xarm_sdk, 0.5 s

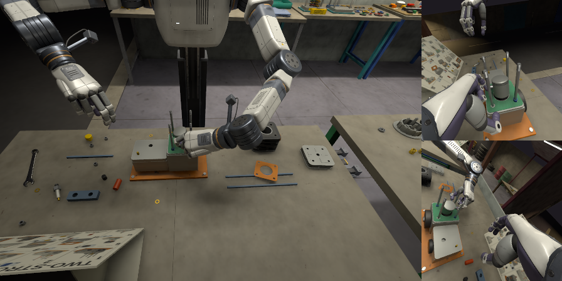R 547 -257 269, 12 12 -99, 70 69 17, 52, tips 15 13 125, 24 80 126, 6 80 125, -10 40 66, -21 40 60. L 539 -20 133, -49 -19 -85, -12 98 -14, 36, tips 15 -12 111, 15 -82 112, 7 -44 74, -10 -40 66, -21 -39 59. Base. Camera 992 -19 626, -69 10 -72, 9 99 5
right.set_servo_cartesian([546.9, -257.0, 269.3, 170.2, 0.0, 134.5])
right.set_gripper_position(456)
right.move_thumb(15.0, 13.3, 124.6)
right.move_index(23.7, 79.7, 125.5)
right.move_middle(6.2, 80.0, 125.5)
right.move_ring(-9.7, 40.1, 66.1)
right.move_little(-21.0, 39.5, 59.5)
left.set_servo_cartesian([538.9, -19.5, 133.5, -170.3, -30.2, -177.8])
left.set_gripper_position(316)
left.move_thumb(15.0, -12.1, 111.1)
left.move_index(14.7, -81.9, 111.7)
left.move_middle(6.7, -43.7, 74.0)
left.move_ring(-9.6, -40.0, 66.0)
left.move_little(-21.2, -39.3, 59.3)
base.move(0.0, 0.0, 0.0)

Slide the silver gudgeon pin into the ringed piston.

right.set_servo_cartesian([548.0, -257.1, 268.9, 170.3, -0.1, 134.5])
right.move_thumb(15.1, 13.3, 124.6)
right.move_index(23.6, 79.8, 125.5)
right.move_middle(6.3, 80.5, 125.5)
right.move_ring(-9.8, 40.1, 65.9)
right.move_little(-21.6, 39.6, 58.8)
left.set_servo_cartesian([520.0, -18.4, 133.7, -170.0, -30.0, -180.8])
left.set_gripper_position(183)
left.move_thumb(14.9, -11.4, 111.4)
left.move_index(19.6, -69.0, 110.7)
left.move_middle(6.7, -43.7, 74.1)
left.move_ring(-9.7, -39.9, 65.9)
left.move_little(-21.0, -39.5, 59.3)
base.move(0.0, 0.1, 0.0)
